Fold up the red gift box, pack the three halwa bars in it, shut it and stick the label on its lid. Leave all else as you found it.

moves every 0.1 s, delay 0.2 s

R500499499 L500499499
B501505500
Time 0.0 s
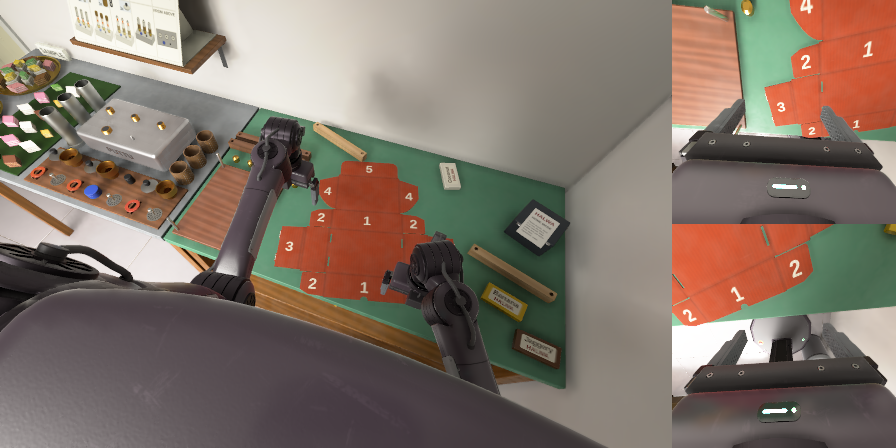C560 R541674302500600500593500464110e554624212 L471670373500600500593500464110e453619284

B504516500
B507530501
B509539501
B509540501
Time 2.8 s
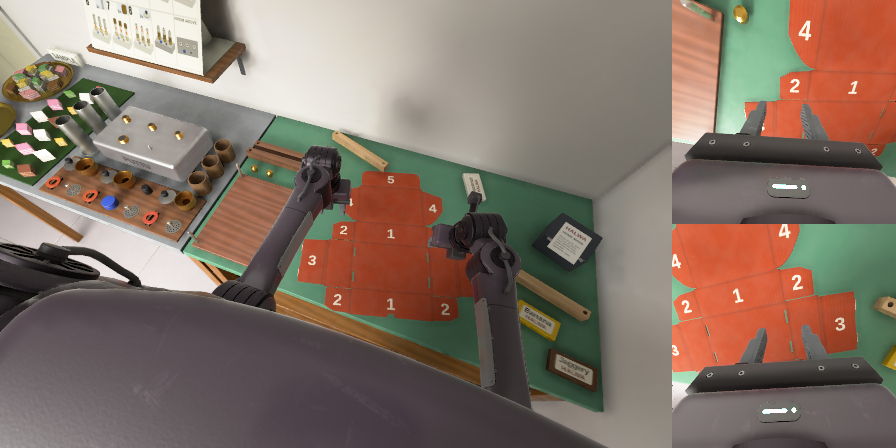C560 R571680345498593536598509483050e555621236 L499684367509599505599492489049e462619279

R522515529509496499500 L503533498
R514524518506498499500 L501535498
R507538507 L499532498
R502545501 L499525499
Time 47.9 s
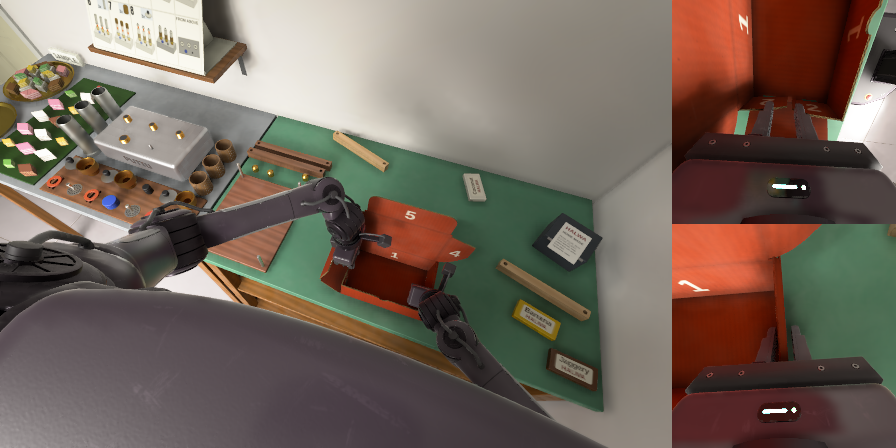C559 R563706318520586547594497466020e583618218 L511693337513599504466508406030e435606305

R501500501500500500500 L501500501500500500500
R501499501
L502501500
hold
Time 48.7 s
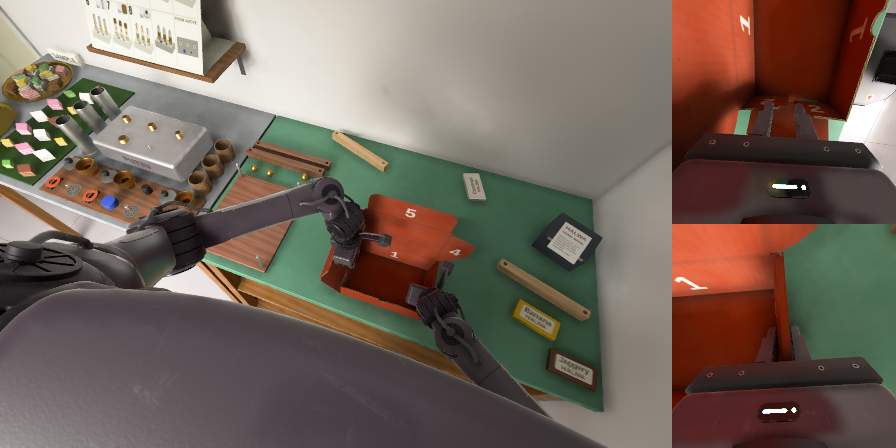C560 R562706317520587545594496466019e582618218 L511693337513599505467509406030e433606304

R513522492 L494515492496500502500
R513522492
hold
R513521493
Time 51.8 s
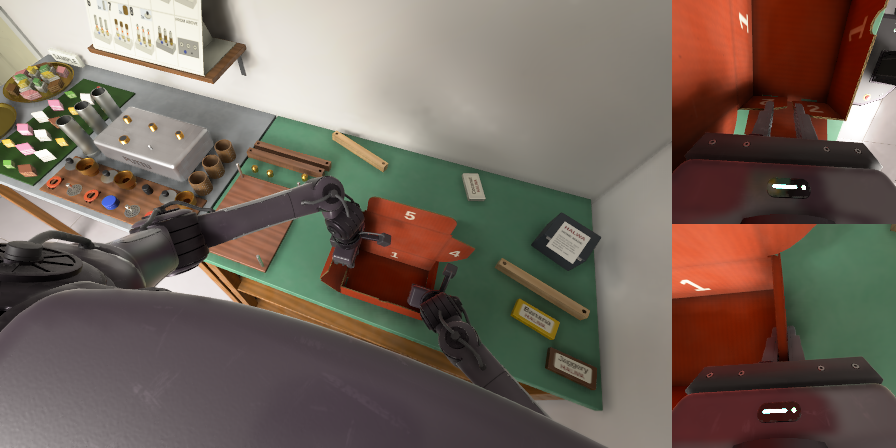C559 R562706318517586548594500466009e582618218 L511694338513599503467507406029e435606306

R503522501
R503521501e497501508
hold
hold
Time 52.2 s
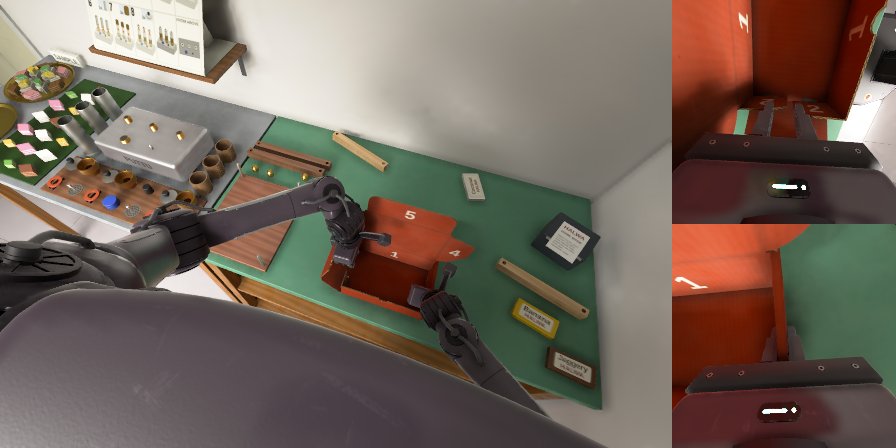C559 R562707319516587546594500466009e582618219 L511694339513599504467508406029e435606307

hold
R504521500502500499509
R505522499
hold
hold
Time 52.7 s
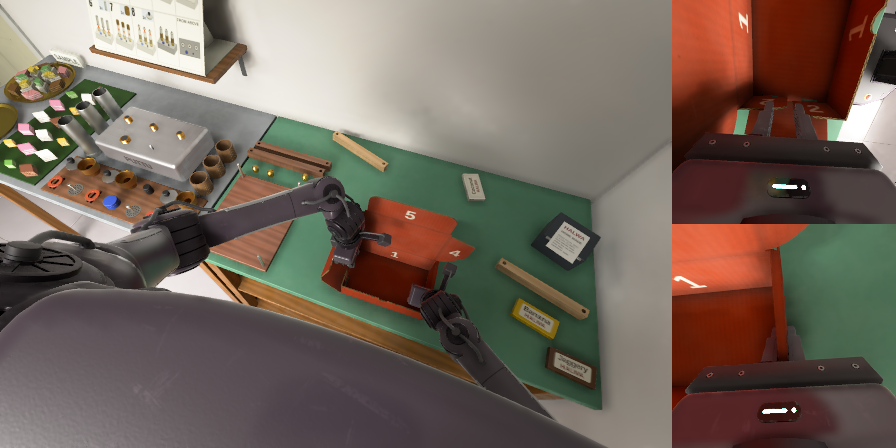C559 R562708319516587546594500466009e583618219 L511694339513599504467508406029e436606307

R505521499
R505521499
hold
hold
R505522498
R505523498
R505524497503500498509
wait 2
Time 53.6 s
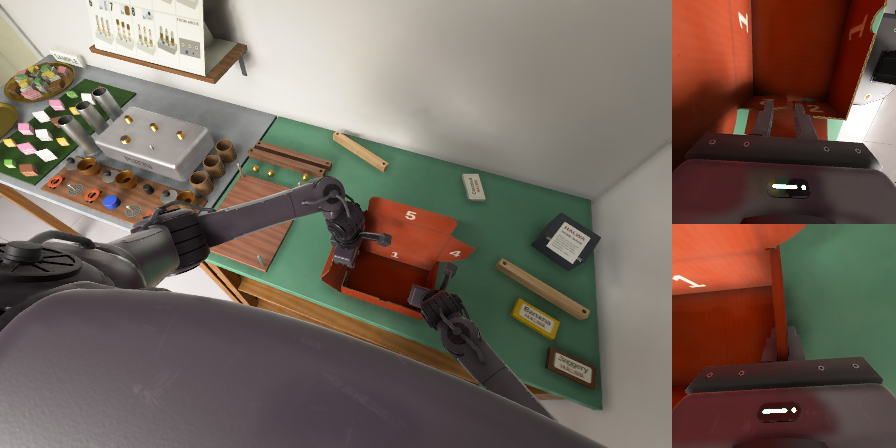C559 R563708318516588545594500466009e583618219 L511694338513599503467508406029e436606307

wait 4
R504516499504500498508
R503508500504500498504
R502501501
R502496500
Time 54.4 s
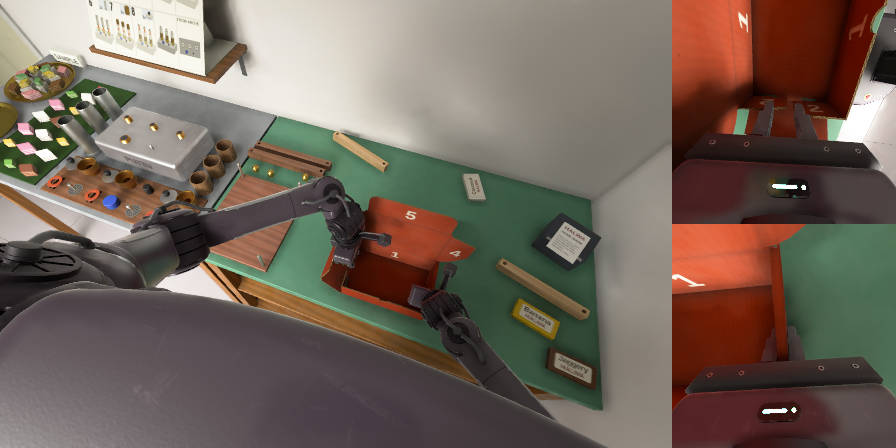C559 R562708318516588545594500466010e583618218 L511694338513599503466507406029e435606306

R502496500
R502496500
hold
hold
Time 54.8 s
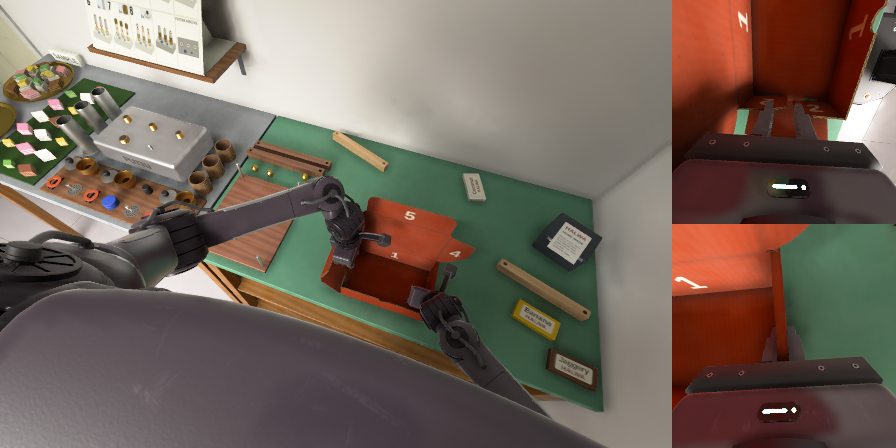C560 R562706317517587546594499466009e583618216 L510693337513599503466507406028e434606305

R502502500
R502505500
R502508500
R502510500
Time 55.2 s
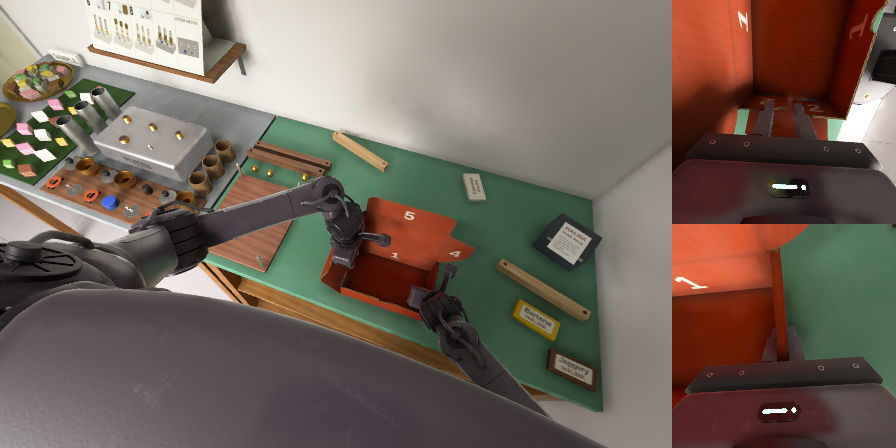C560 R562707317517587546594500466009e582618216 L510694337513599503466507406028e434606305

R502513500
R502515500
R502516500
hold
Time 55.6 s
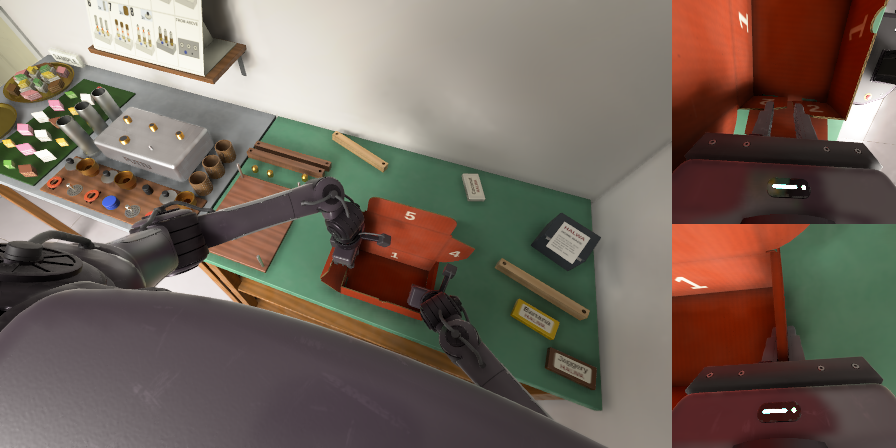C559 R562707318516587547594500466009e582618218 L511694338513599504467508406029e435606306

hold
R502517500502500499508
hold
hold
R502517500
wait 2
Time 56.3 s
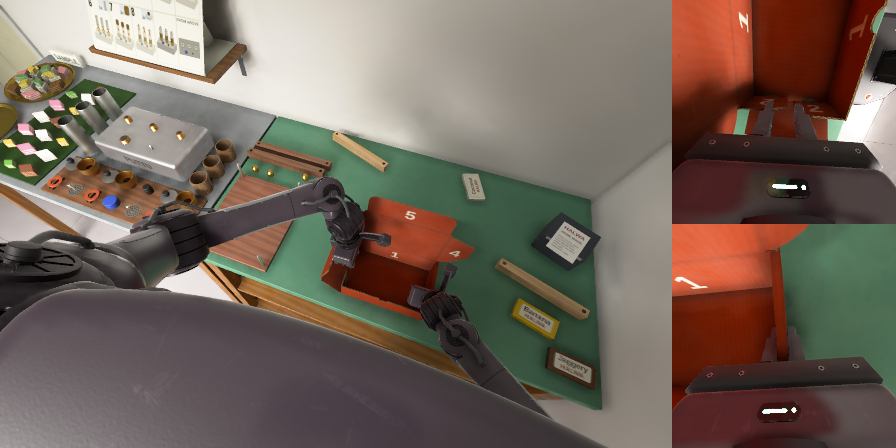C559 R562707318516587547594500466010e582618219 L511694338513599504467508406029e435606307

hold
hold
R502512500 L493504493497500501523
R502508500 L491494492498499500500
L493481493501493497500
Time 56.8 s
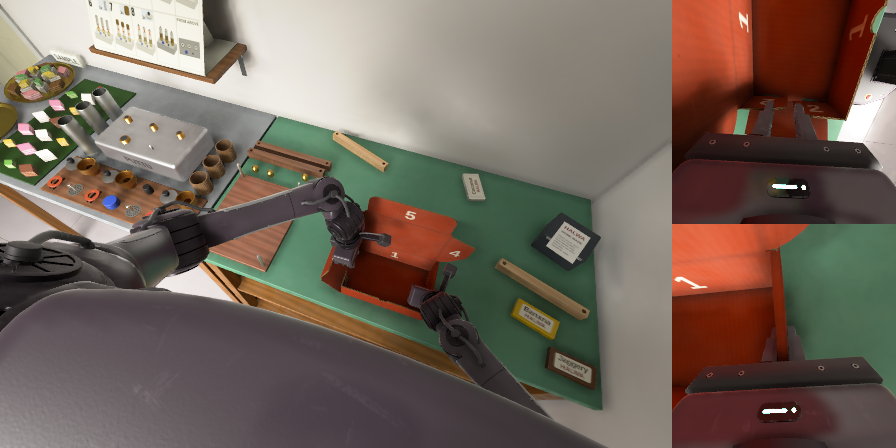C559 R562707318516587547594500466009e582618218 L511694338513599504467508406029e434606306

L497469495505487493500
L499465495509482490500
L500466496511479488500
L499470497510478488500
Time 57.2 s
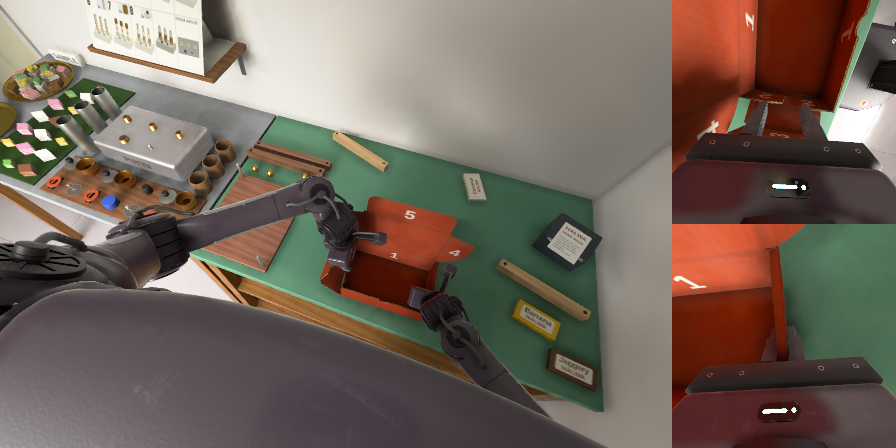C559 R562707317516587546594500467009e582618217 L508684334519598511480514403052e421605300

L497476499507478488500
L493486503501478486500
L488496506495479485500
L484501508492479484500
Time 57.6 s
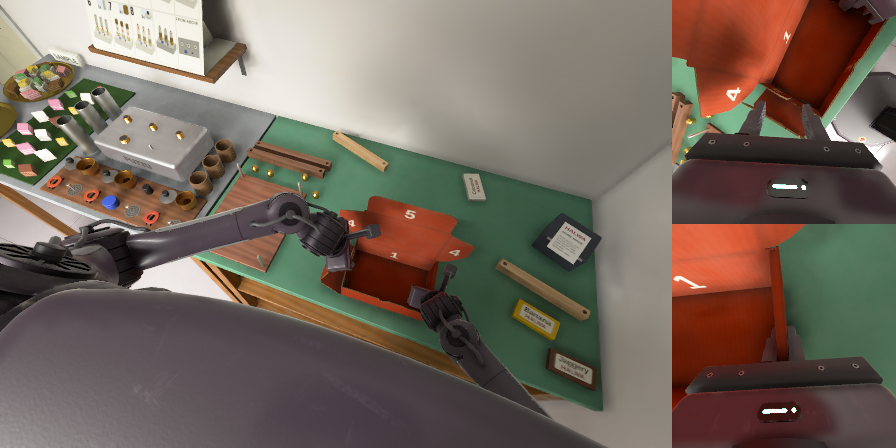C559 R562707317516587546594500467009e582618217 L507672334530591530517526405052e408602293

L483502508491478483500
L483502509491478483500
L483502509491478483500
L483503509491478483500
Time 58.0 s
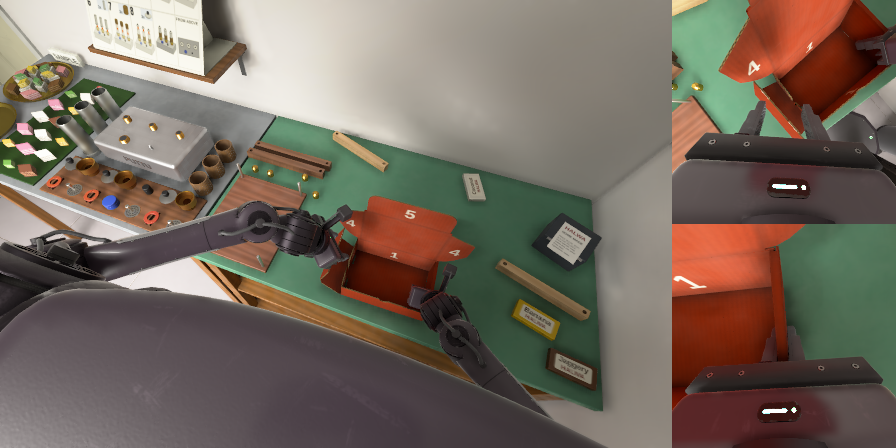C559 R562707317516587546594500467009e583618217 L500672337541585531551507414052e399598286

L483503509491478483500
L483502509491478483500
L483502509491479483500
L483502509491479484500e491494488
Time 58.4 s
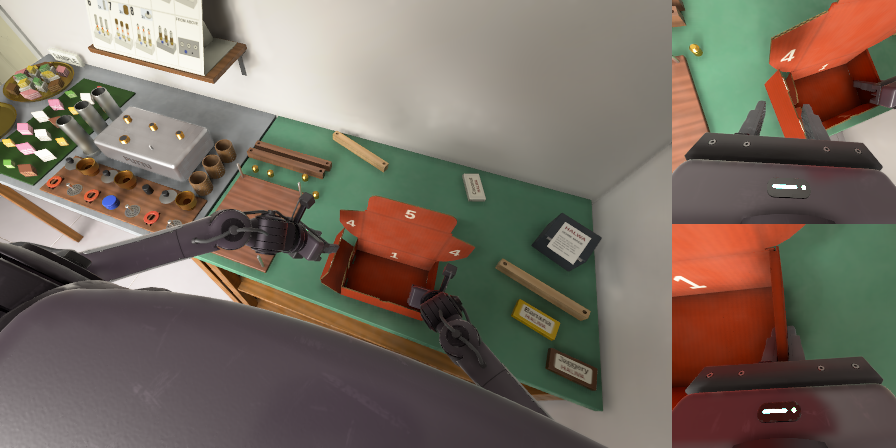C559 R562707317516587546594500467009e583618217 L492673341552578536575479437052e392594279

L485504508491480484500
L492512504493486486500
L500522500494492488500
L507532498495496488500
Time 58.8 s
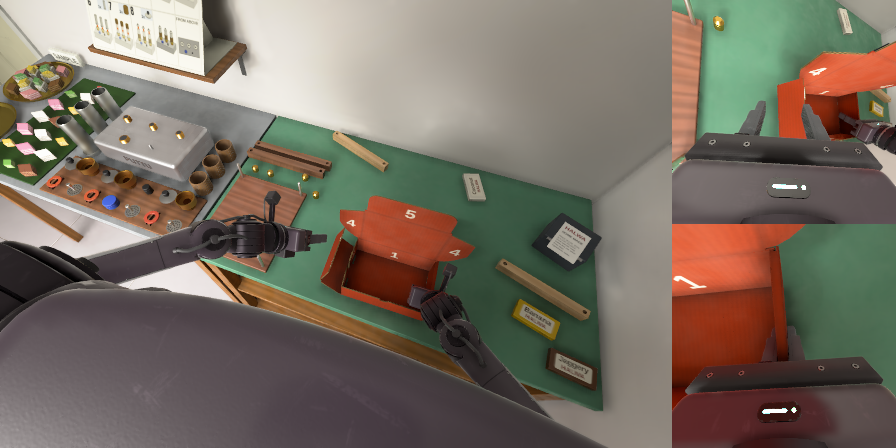C559 R562707317516587546594500467009e583618217 L485674345558570542581452466052e390594274

L512538496496498487500
L511533495497500490500
L508523496498500493500
L505513497498500496500
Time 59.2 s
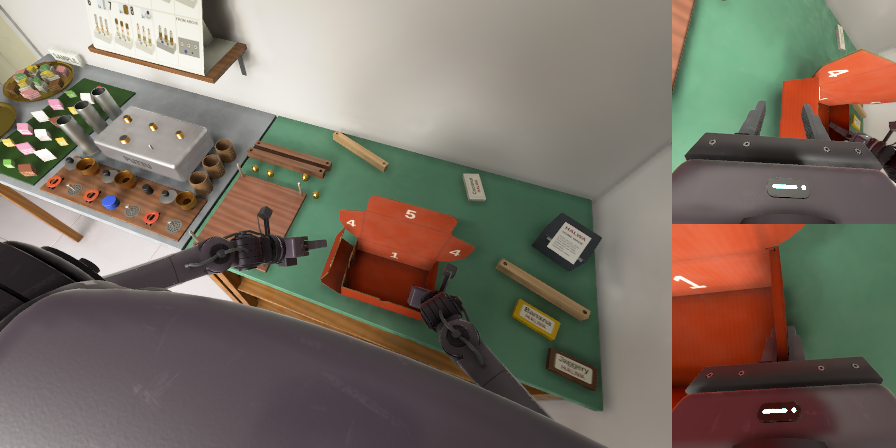C559 R562707317516587546594500467009e583618217 L488689344568561541572436475052e398604271

hold
hold
hold
L508501497499500496500
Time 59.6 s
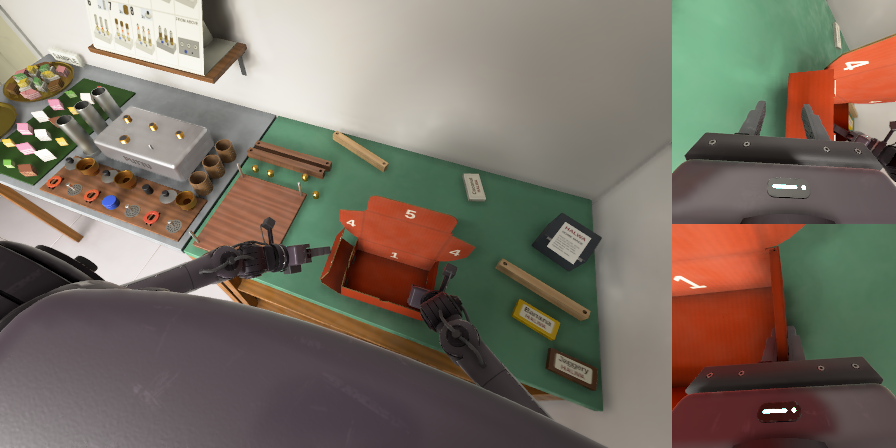C559 R562707317516587546594500467009e583618217 L489693343571558539569431476052e401606271

L517503494498500492500
L523501491497500492500
L526498490497501495500
L527497489498502500500
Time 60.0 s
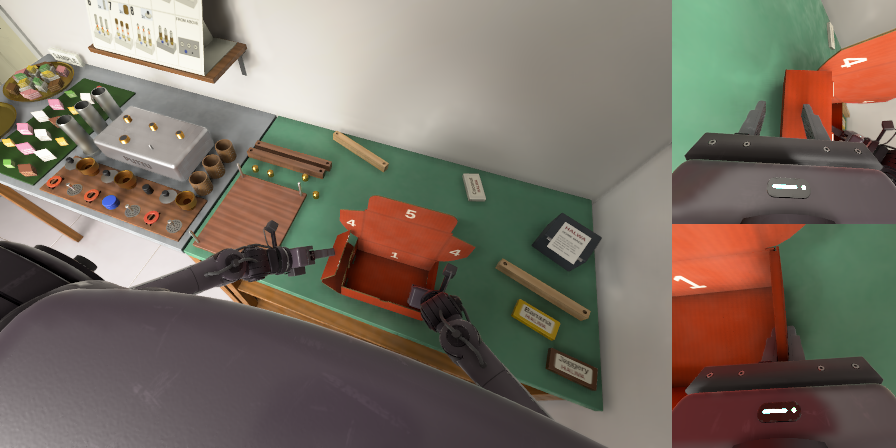C559 R562707317516587546594500467009e583618217 L495694341576552538562425478052e404609270

L527496489499502504500
L527497490500503508500
L525498492501503513500e507503508
L520501493503503517500
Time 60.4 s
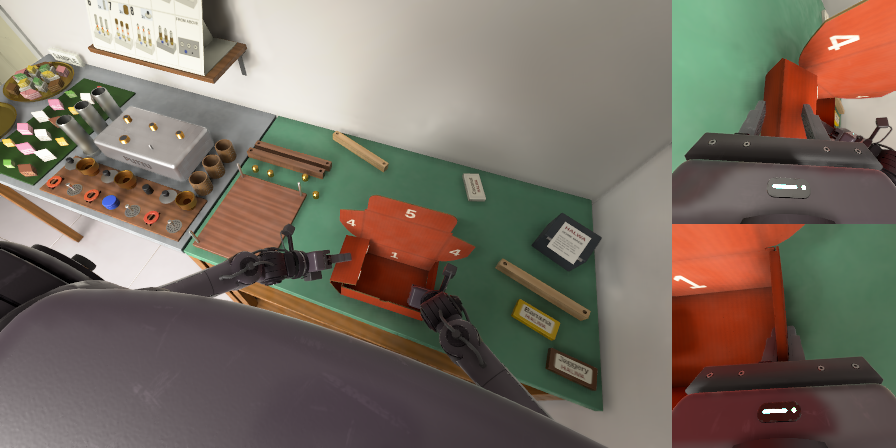C559 R562707317516587546594500467009e583618217 L507692337575557534565427477052e408611271

L515503495504502520500
L510506497505502523500
L505508498506502526490
L503510498506501526500
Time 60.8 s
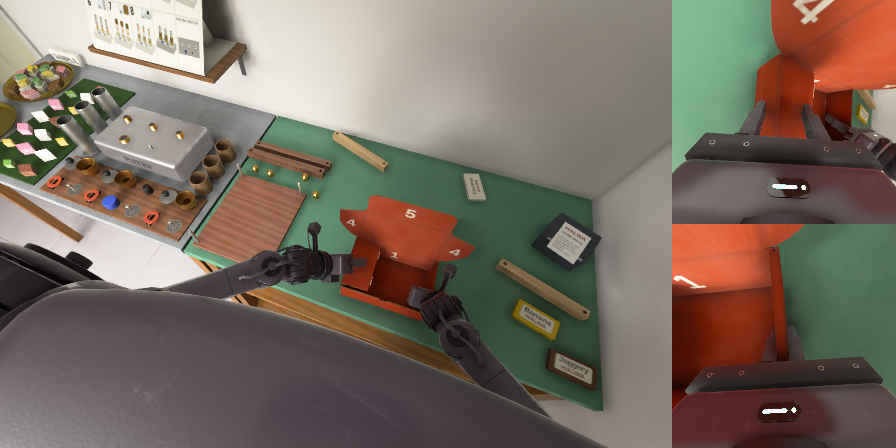C559 R562707317516587546594500466009e583618217 L513694335556574536583451471052e413613274

L502512499506501524490
L499513500505501519500
L499514499504501513483
L497517500503500510500
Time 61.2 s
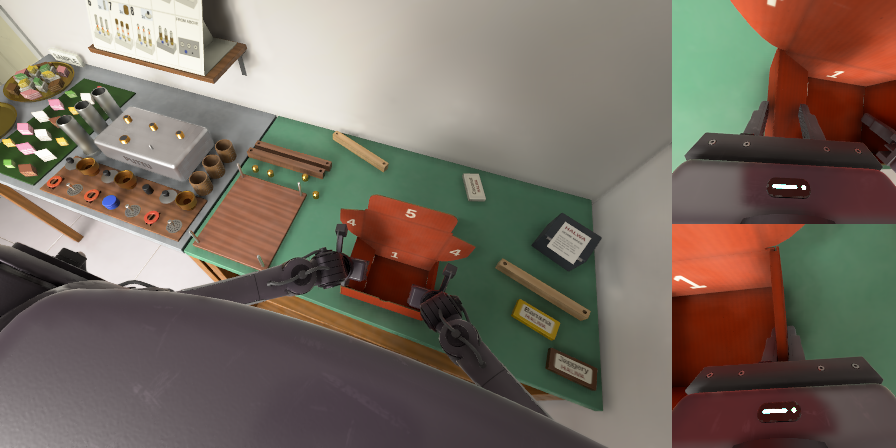C559 R562707317516587546594500466009e583618217 L513697335528586543593486467042e421616278

L500518499502501508490
L497518500501500506500
L496516500500500502490
L495513499499501500486
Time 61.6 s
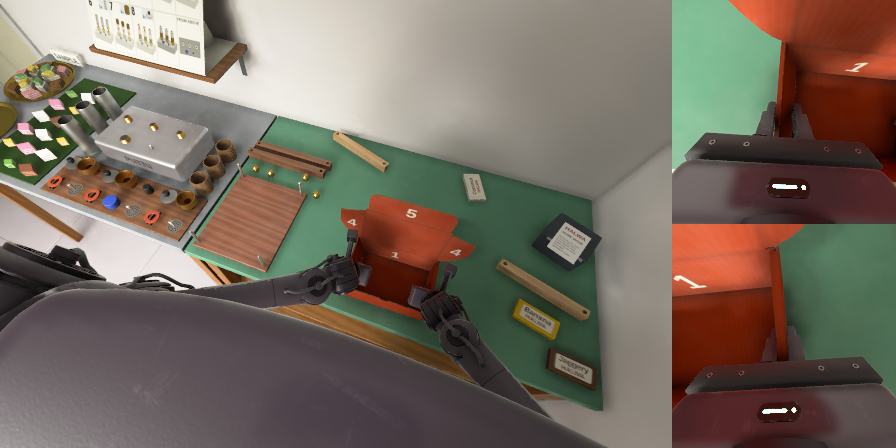C559 R563707318517587546594500466009e583618218 L511702336516587548595501467022e426617281

L496511498
L498510497499500500496
hold
L499510497
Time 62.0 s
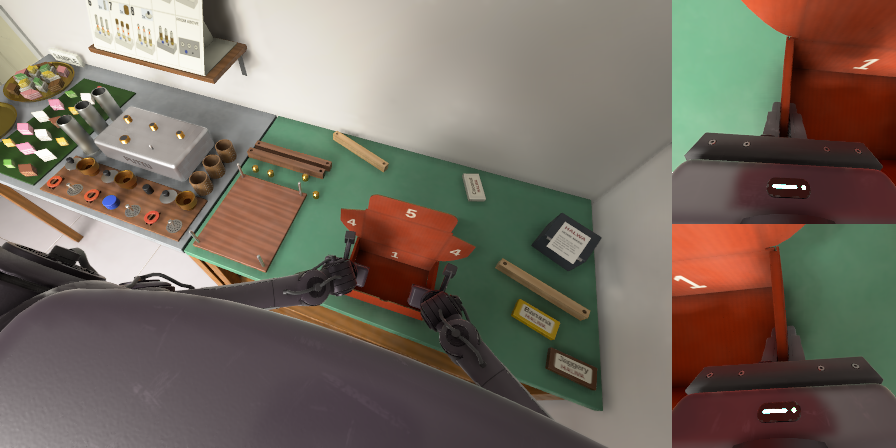C559 R562707318516587546594500466009e583618218 L509703337516586548594500467009e425617281

L499511497
L499514497
L499517497
L499520497e506502502
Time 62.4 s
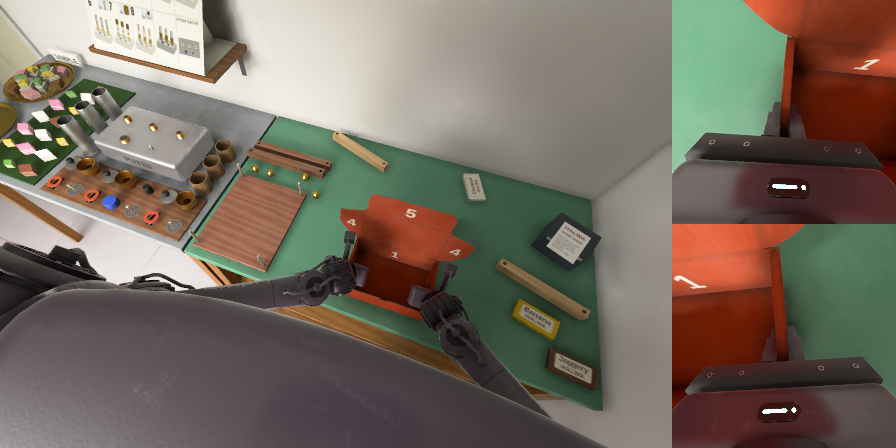C559 R562707318516587546594500466009e583618218 L509704337516586548595500467009e426617281

L499522497
L499522497
L499522497
hold
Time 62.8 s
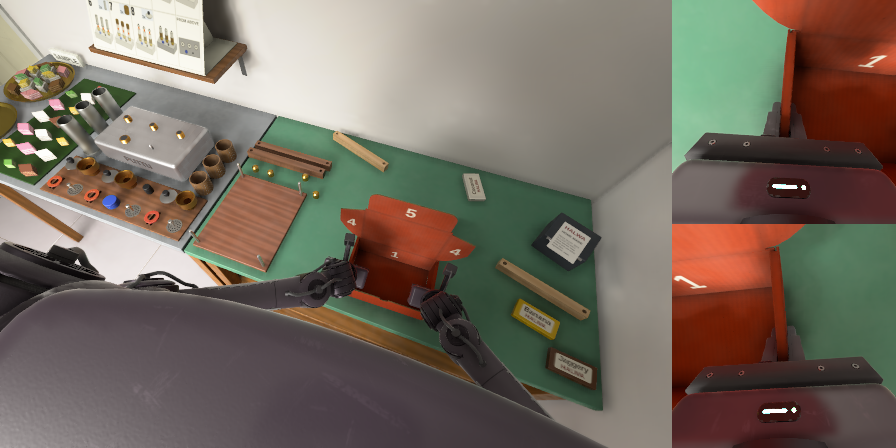C559 R563707318516587546594500466009e583618218 L510706337516586548595500468009e427617282

hold
hold
hold
hold
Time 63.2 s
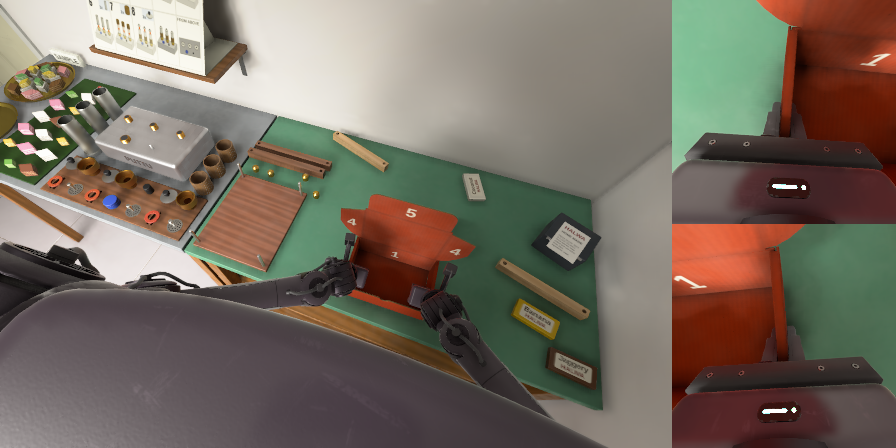C559 R563707318516587546594500466009e583618219 L509707337516587547595501468009e427617282

hold
L499518498
L499519498
hold
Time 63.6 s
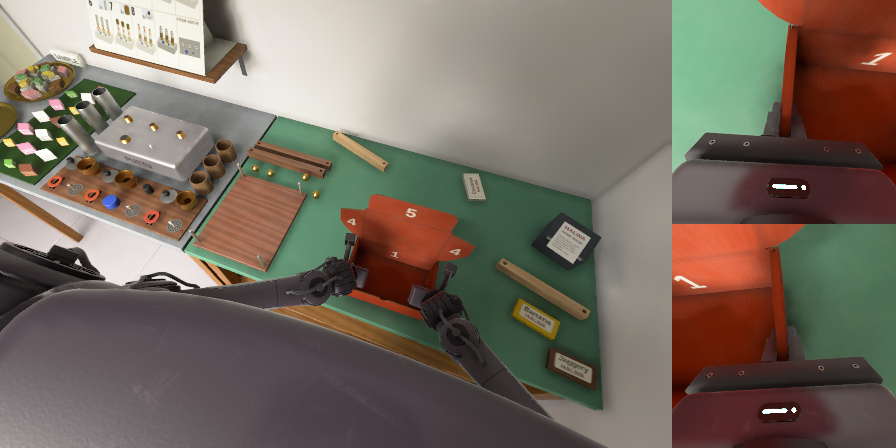C559 R563707318516587546594500466009e583618219 L509707337516587547595501468009e427617282

R502507499502500499500 L499517498
R502503499 L499510498
R502500500501500499511 L499502499500500501511
R503499500 L499500499
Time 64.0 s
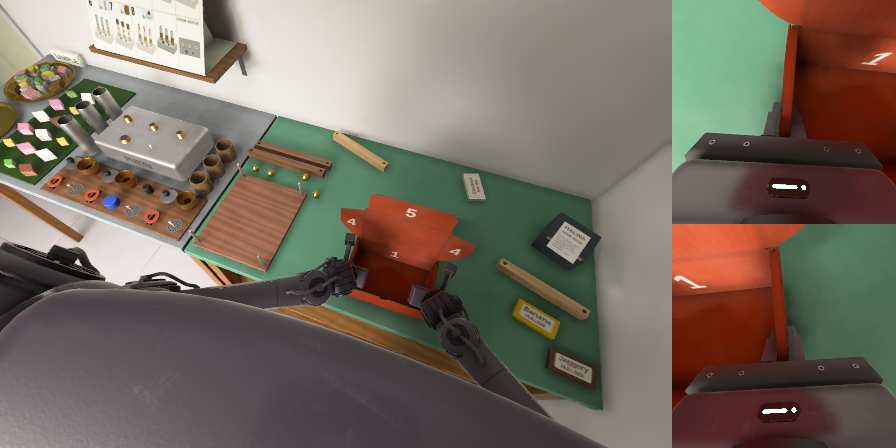C559 R562707318516587546594500466010e583618217 L509707337515587547595501467009e427617281

hold
hold
hold
hold
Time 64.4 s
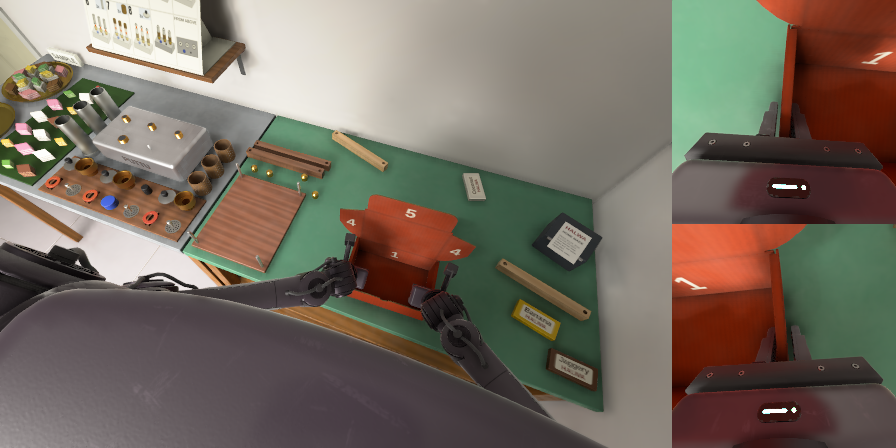C560 R562706317517587546594500466020e582618216 L509706336515587546595501468020e426617280

R500502499501500500500
hold
R500502498
hold
